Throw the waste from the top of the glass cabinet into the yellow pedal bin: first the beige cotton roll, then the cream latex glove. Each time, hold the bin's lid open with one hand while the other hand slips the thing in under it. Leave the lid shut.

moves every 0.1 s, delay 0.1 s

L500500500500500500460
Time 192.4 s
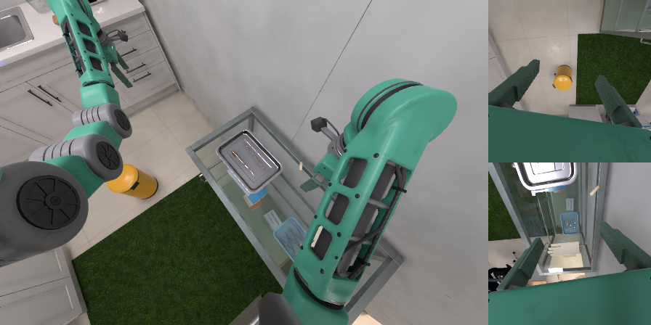C569 R550604287500600501569500573104e515572205 L372630407501600502537502407104e402594320

R503502499501503500500 L508501496500499500460
R507505497502507500500 L519502490501497499460
R511507495502511500500 L532504484502496498500
R512508494503513500500 L539505480501495498500
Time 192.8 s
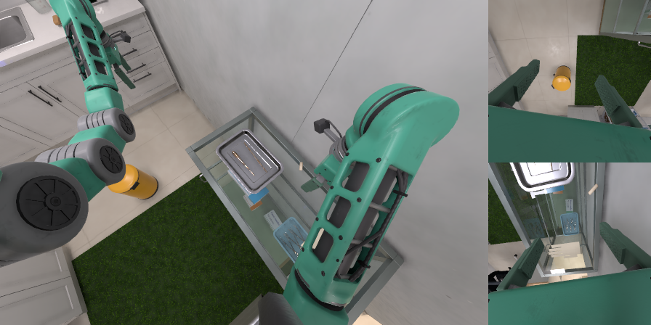C569 R552605287500600502573498568104e515574204 L377630404502600503539503408103e404596318

R513510493503515500500 L546505478501494498460
R515512490504518500500 L551505475502493497460
R516512487504520500500 L555506472502493497460
R516513484505520500500 L556506471502493497461
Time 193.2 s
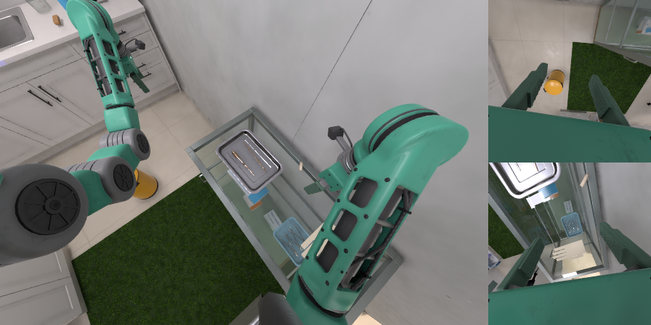C569 R557609284501600507586496551104e516580202 L394632395504600507547504412071e411607309

R514513483505520499500 L557506472502492497500
R512513481505520499500 L556506472502492497500
R511513479504520500500 L556506472502493497500
R510513477504520500500 L556506473502493497500
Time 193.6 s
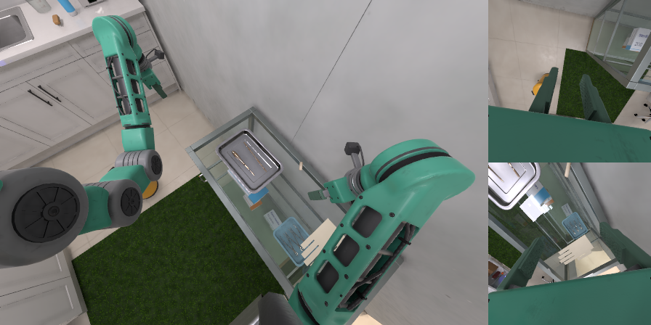C569 R563614277504599512596493526104e516588195 L416634384506599511556506417036e420616296

R509513475504520500500 L557506473502493497500
R508513473505521500500 L557506472502492497500
R507513471505520500500 L556506472502492497500
R506514469504520500500 L556506472502493497500
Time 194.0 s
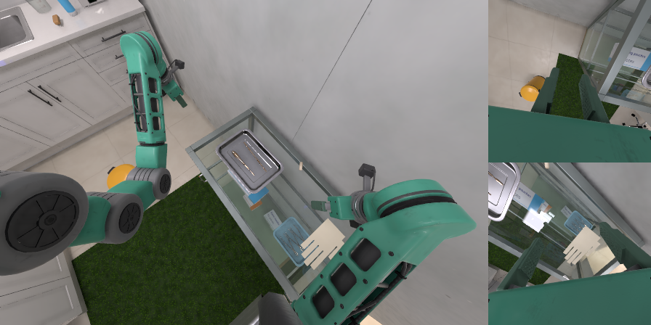C569 R566619267508598517600492498104e513596187 L438636374508598515564506423036e426622285

R503513467504520500500 L555506472502493497500
R502513465504521500500 L556505472502493497500
R501513462504520499500 L555506472502492497500
R501514460504520500500 L556506472502493497500
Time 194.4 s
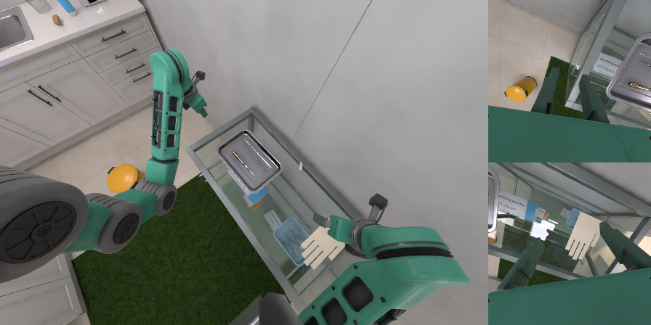C569 R567624254514597520595493470104e508604176 L459638363510598519571506430036e430627275

R499513459505520500500 L555505473502493497500
R498513457505521500500 L556505472502493497500
R496513455504520500500 L554505472503492497500
R495513453504520500500 L554505472503492497500
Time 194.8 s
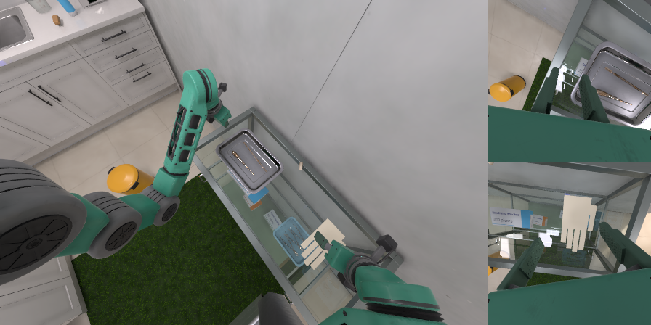C569 R567629237520595522583495445104e498610163 L481640352511597523578506438036e432629269

R494512456503518500500 L555505473502493497500
R494510461503515500500 L556505473502493497500
R495508467502513500500 L556505473503493496500
R496507470502512500500 L555505472503493496500
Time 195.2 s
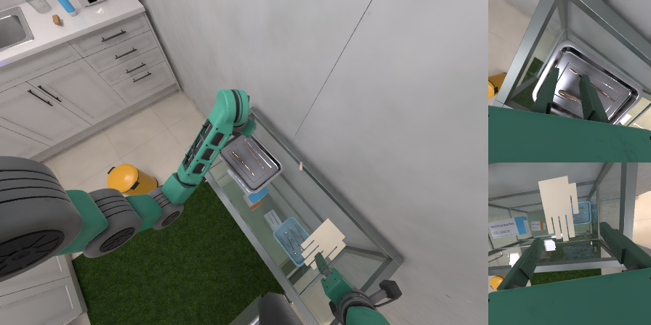C569 R565633221525594522569499427104e485613152 L502642342512595528584506446036e435629267

R496506478502509500500 L554505472502493497500
R498503489 L554505473502492497500
L555504473503492497500
L556505472503493497500
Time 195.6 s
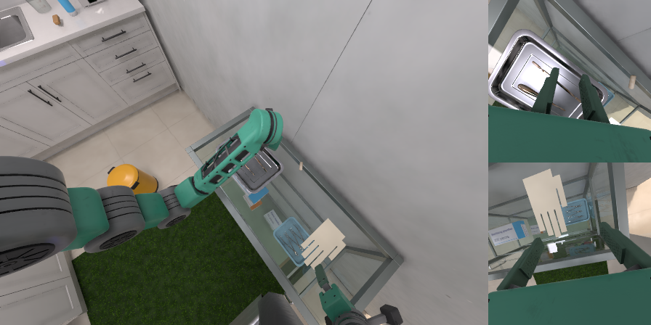C569 R564635214527594521561500421104e477612147 L523644331512594533590504456036e442628267

L555505472503493497500
L555505472502493497500
L551504474502493497500
L545504477502494497500
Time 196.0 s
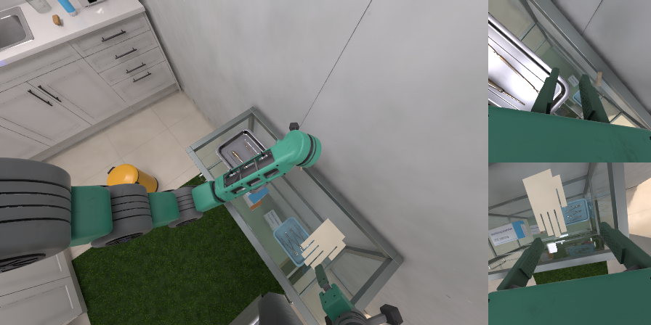C569 R564635214527594521561500421104e477612147 L545646320511592537594503465036e454625267

L539503480502495497500
L533503483502496498500
L524502489501497498500
L512501494
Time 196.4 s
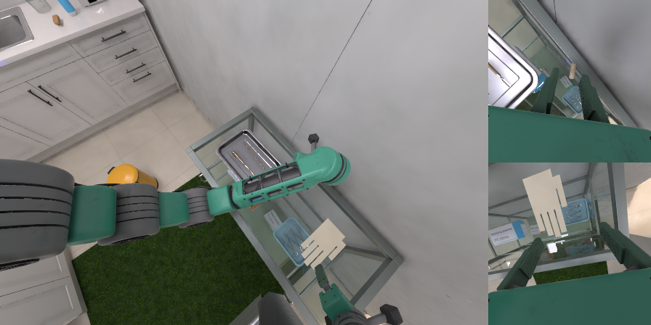C569 R564635214527594521561500421104e477612147 L560648312511591540596501471036e464620266

hold
Re505513503 Le499494500
hold
hold
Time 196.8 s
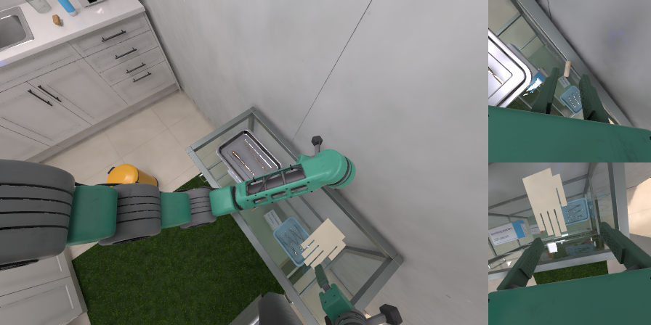C569 R564635214527594521561500421104e478614148 L561648311512591540596500472036e466619265

hold
L500508502
L501516505500499500500
L501526508
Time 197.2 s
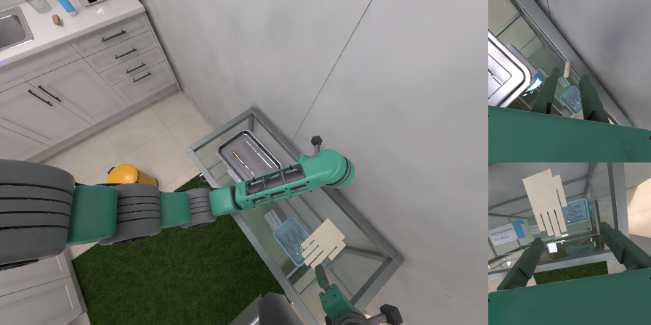C569 R564635214527594521561500421104e478616148 L561651312512591540596500472036e466620266

L502531509500499500500
L502530507500499500500
L502524505
L501517502
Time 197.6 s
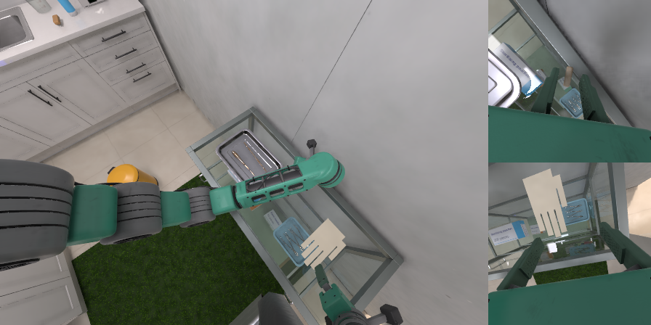C569 R564635214527594521561500421104e478615148 L562661315511591541597500474036e465620266

L500512500
L499507500
hold
hold
L499503500500500500490
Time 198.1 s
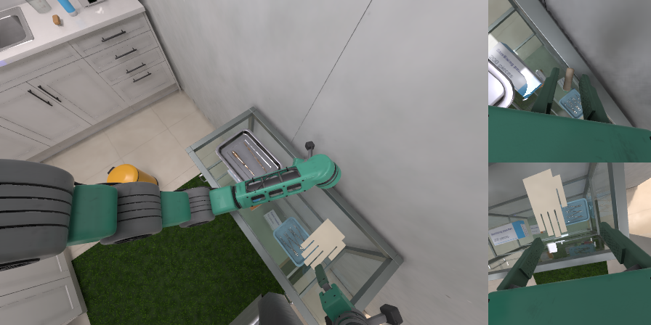C569 R564635214527594521561500421104e478615148 L562664315511591541597500474036e465620266

L500502500500500500490
L500503501500500500490
L500504501
L500503501500500500490
L499502501500500500474
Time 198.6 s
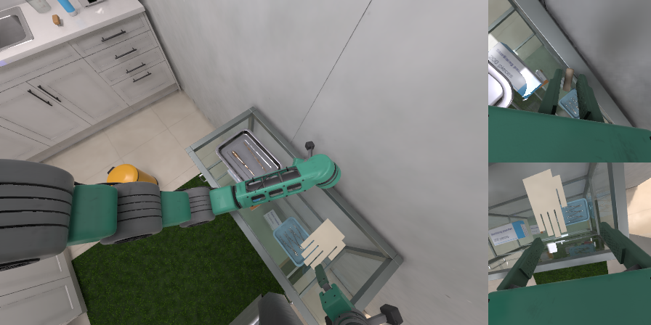C569 R564635214527594521561500421104e478616148 L562664316511591541597500474026e465620266

hold
hold
hold
hold
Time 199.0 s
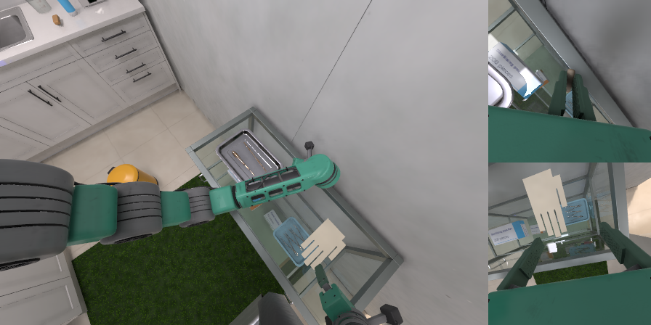C569 R564635214527594521561500421104e478616148 L562665316511591541597500474011e465620266

hold
hold
L500491499
L498480498500501500500
L492468497500503500500
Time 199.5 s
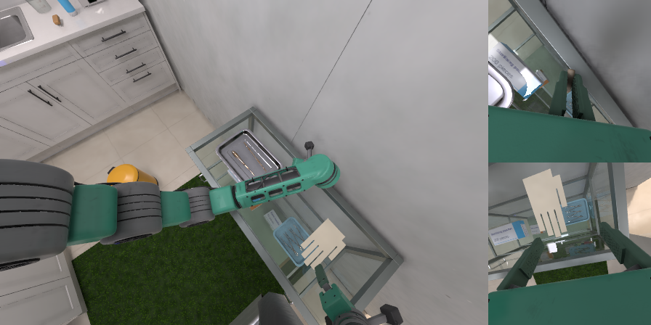C569 R564635214527594521561500421104e479615148 L562664316511591541597500474010e465620266

L483462497499505501500
L471463499499508501500
L461469501498512502500
L451478502498515502500
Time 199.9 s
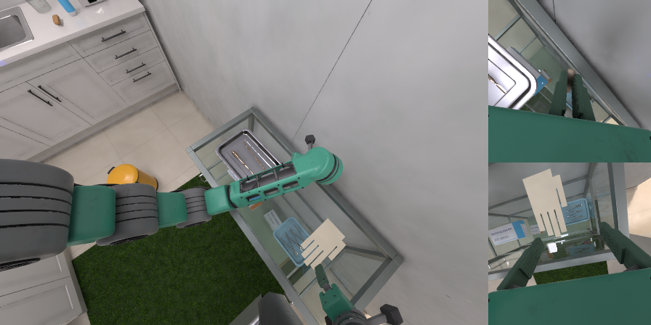C569 R564635214527594521561500421104e478616148 L555649315515591539594500466010e458623265

L446483502498517502500
L444487502498518502500
L444487502498518502500
L444488503498518502500
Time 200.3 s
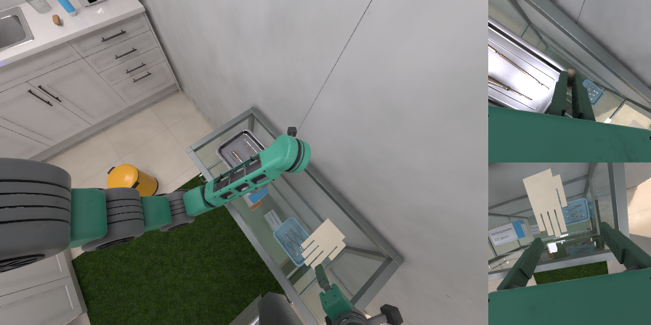C569 R564635214527594521561501421104e479615148 L537643315520592534585500448010e445627264

L445488503498517502500
L448489502498516502500
L452489502498515502500
L461492501498513502500
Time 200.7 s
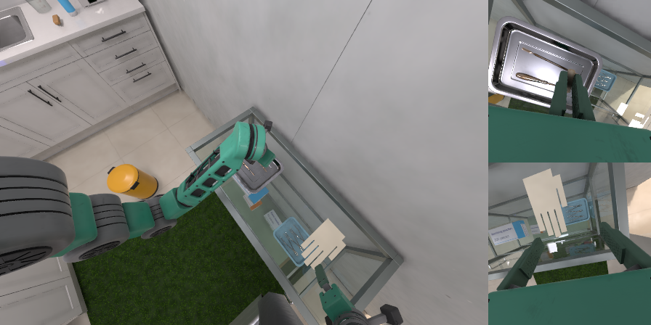C569 R564635214527594521561501421104e479615148 L513637316526593525569500428010e428629258

L473494501499509502500
L486498500
hold
hold
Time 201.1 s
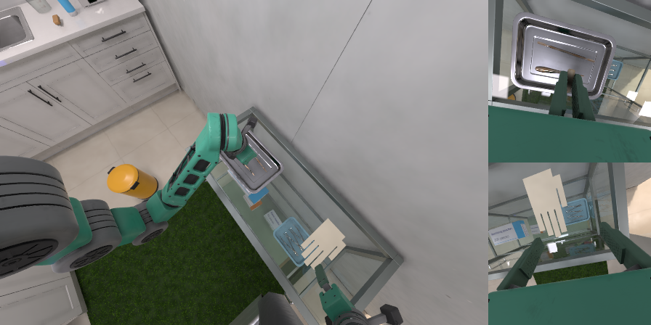C569 R564635214527594521561500421104e479615148 L504635316527594521561500421010e425629256

L499500501
hold
hold
hold
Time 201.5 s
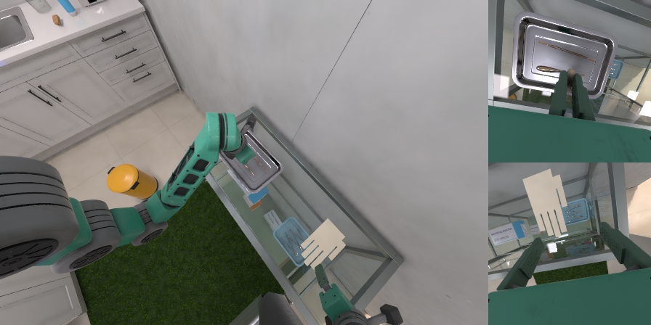C569 R564635214527594521561500421104e479615148 L504635316527594521561500421010e425629256

B497502498
B494504496
B491506494
L500500500 B488507492
B485509490
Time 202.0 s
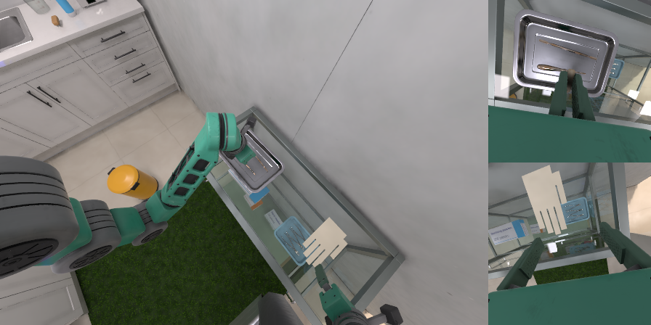C569 R564635214527594521561500421104e477616148 L504635316527594521561500421010e424629256

B482511488
B479514486
B476516484
B474517483
